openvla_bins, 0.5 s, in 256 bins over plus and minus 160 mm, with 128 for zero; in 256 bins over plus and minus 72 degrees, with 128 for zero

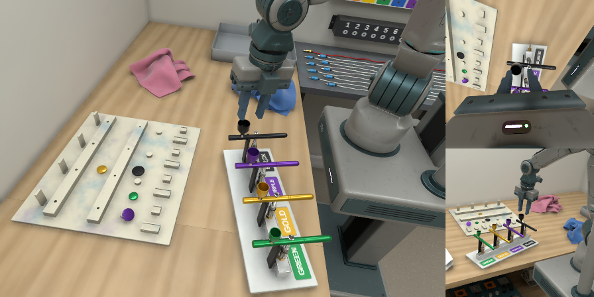R 61 -78 618, -15 70 70, 95 -10 31, 32. Base. Camera 1341, 9 -71 -70

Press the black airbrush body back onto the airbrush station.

140 128 131 145 62 79 74 128 128 128
